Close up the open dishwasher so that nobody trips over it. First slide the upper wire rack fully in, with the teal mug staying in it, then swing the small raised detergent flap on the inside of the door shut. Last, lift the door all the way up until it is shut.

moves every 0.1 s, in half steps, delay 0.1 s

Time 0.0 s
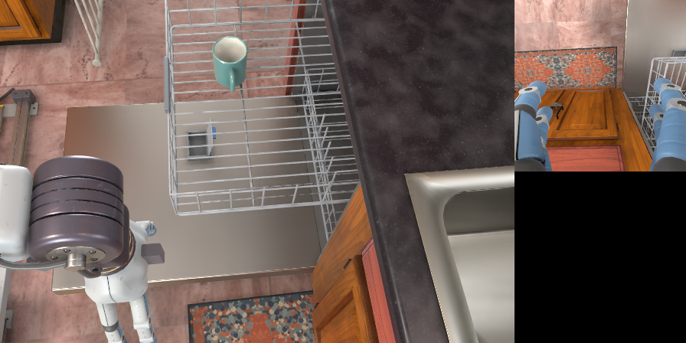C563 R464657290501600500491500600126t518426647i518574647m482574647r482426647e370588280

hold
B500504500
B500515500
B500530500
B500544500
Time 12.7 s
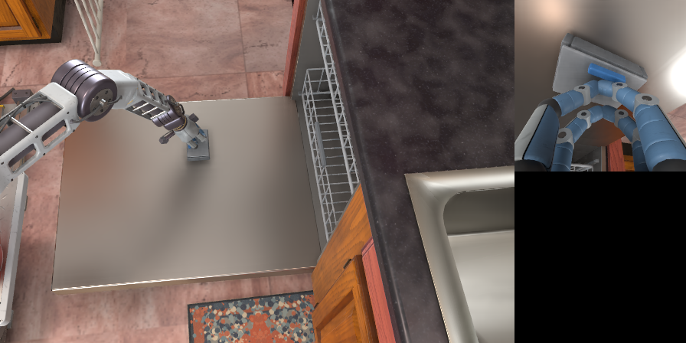C563 R462852463532593519446501584000t518494645i518503644m482507645r482498645e412715410

R486476464494482503500m500462473
R483452446491474504500t501530482i500463473
R480442431487468506500i500462472r500537472
R475458416486470508500
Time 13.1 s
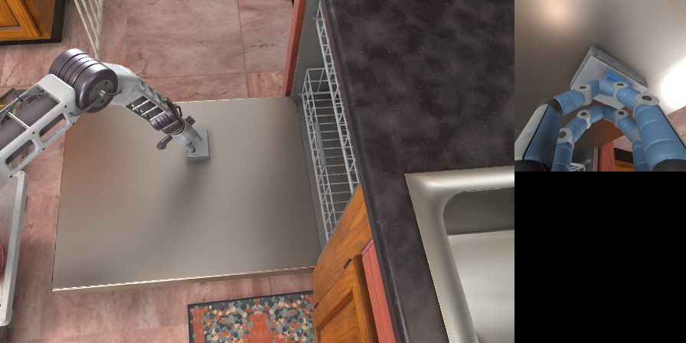C563 R459845454527594518434504575000t518495646i518504645m482507645r482498645e415705409

R468484403487476511500i500461471
R464502398488480514500t500529481
R462510397488482514500
R460512398489482515500t500523486i500468479m500469480r500530479
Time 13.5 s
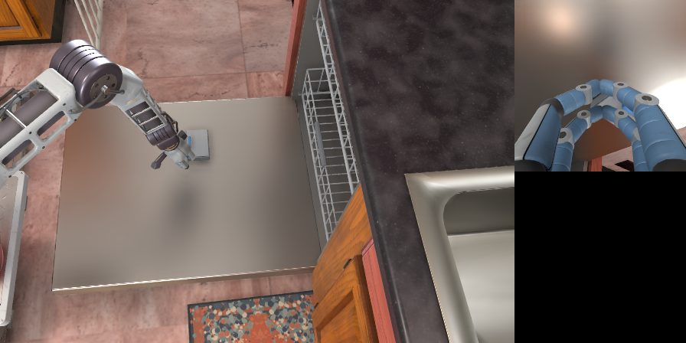C563 R452843433516598513421505562000t519496646i518505646m482507645r482498645e420693404

R459512400491484516500t500517490i500476486m500478487r500521486
R459510400491484516500t500510495i500486493m500487494r500512494
R457508399493484517500t500502499i500496499m500498499r500502499
R456508400495486516500t500501499i500497499m500499499r500501499
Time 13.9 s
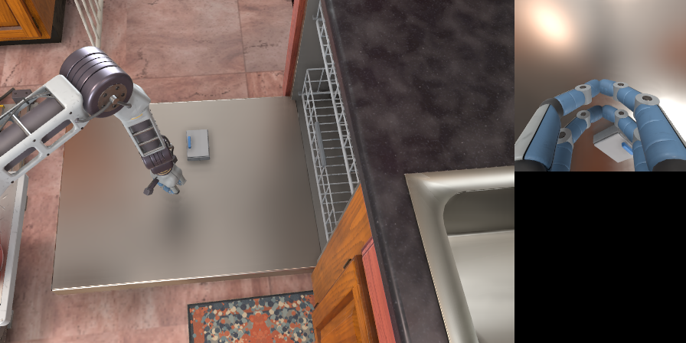C563 R443845412504600508414500551000t518495646i518505646m482508646r482497645e427690397

R456506400497488517500t500502498i500497499r500501499
R453504401499488518500i500497498
R452504403501488519500t500503498
R450504404502490520500
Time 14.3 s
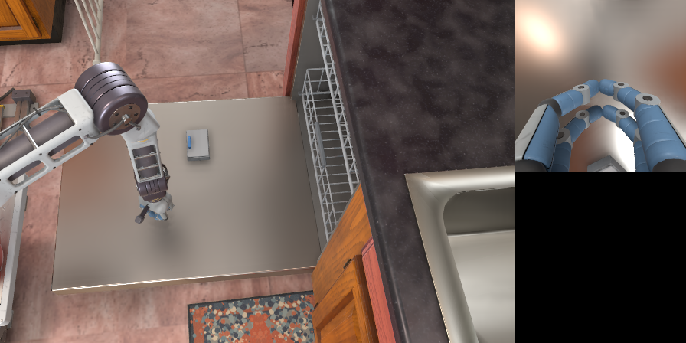C563 R433846390490599506410489542000t518493646i518506646m482509646r482496646e436690387

R450500404505492519500
R452498403510494519500
R452498403512496519500i500497499
R455496402517500519500t500502499
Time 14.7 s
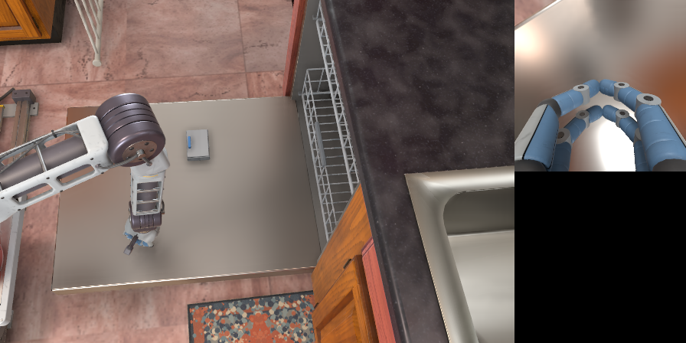C563 R423846369476596511411474536000t518493646i518506646m482509646r482496646e446692371

R461492403523504516500m500497499
R475492407527506509500r500503499
R490494413530508504500
R507494416530512496500
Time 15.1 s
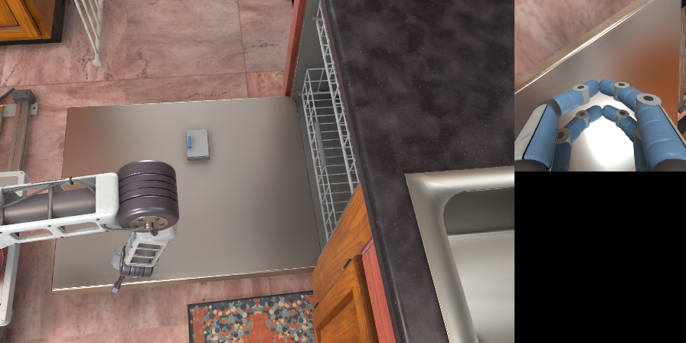C563 R415845349468590529414460532000t518493646i518506646m482509646r482496646e457696339

R521496420529512489500
R529510427528508484500
R532530433526502478500
R525554450526496476500
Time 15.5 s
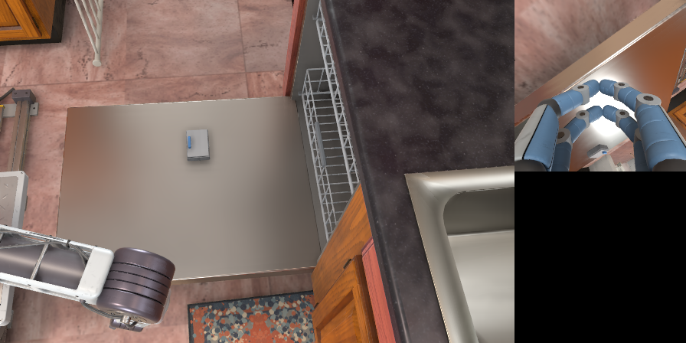C563 R420845333479584550413461529000t518493646i518506646m482509646r482496646e455700300

R516574468524490475500t500503499
R508590486520482474500
R504598498517480475500
R501602503515480474500m500496499
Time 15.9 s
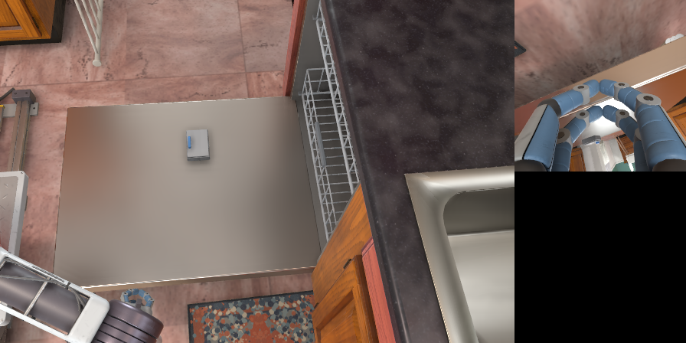C563 R423862327488577562404474514000t518493646i518506646m482509646r482496646e448718282

R500602504513480473500
R501600514511482474500
R502592529510484476500
R498568547505490484500
